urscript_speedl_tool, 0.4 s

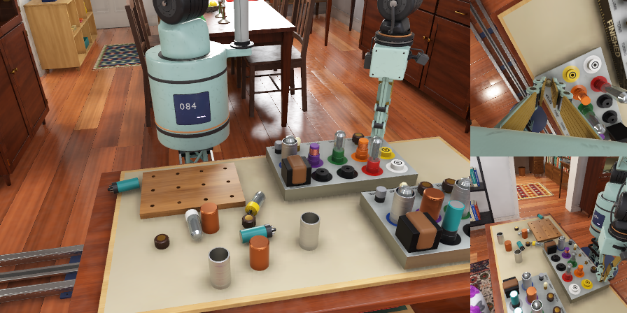R 381 523 997, 0 100 0, -42 0 -91, 15. Base. Camera 617, -2 52 86, 100 3 0

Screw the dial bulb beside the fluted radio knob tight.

speedl(in_tool([0.000, 0.000, 0.000, 0.00, 0.00, -0.15]), a=5)
rq_move(211)
set_base([0.000, 0.000, 0.000])
